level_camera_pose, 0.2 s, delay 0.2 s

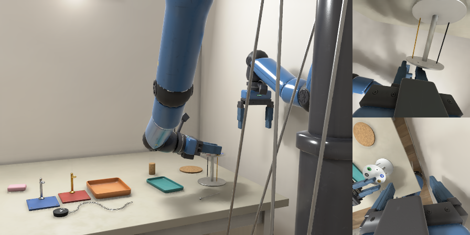R 280 227 1367, 0 100 0, 97 0 24, 94. L 139 303 1314, 92 21 33, -33 0 94, 26. Camera 1210, 0 15 99, 100 -2 0
R570557592500600500597500524094 L535576579592521533467500594026

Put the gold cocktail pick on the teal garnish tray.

L535577579592521533467500594020
